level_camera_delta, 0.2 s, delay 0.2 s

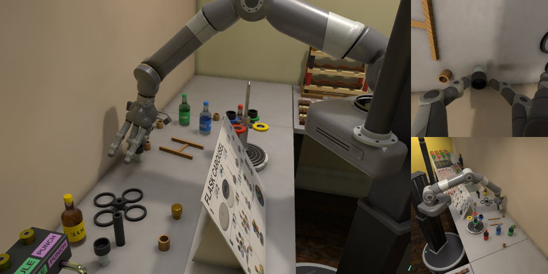R -225 585 1029, -21 98 4, -35 -4 -94, 42, tips 0 -34 176, 30 124 157, 0 31 178, -30 124 157. Base. Camera 660, 2 47 88, 100 -3 0

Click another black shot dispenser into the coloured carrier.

R500500500500500500477t500511497i500499502m500482495r500498503 B500500500
